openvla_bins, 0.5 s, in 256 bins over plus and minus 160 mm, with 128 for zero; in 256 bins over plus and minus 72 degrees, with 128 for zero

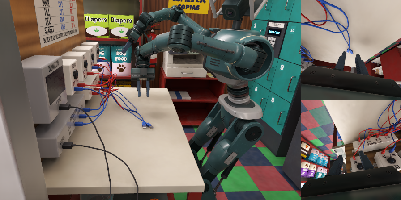R -149 -282 1204, -60 75 28, 5 38 -92, 50. L -32 -27 984, 4 98 -20, 99 -1 12, 29. Base. Camera 456, 4 -92 -38

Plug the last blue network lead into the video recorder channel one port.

128 128 128 128 128 128 115 131 153 134 129 113 122 67 128 128 128
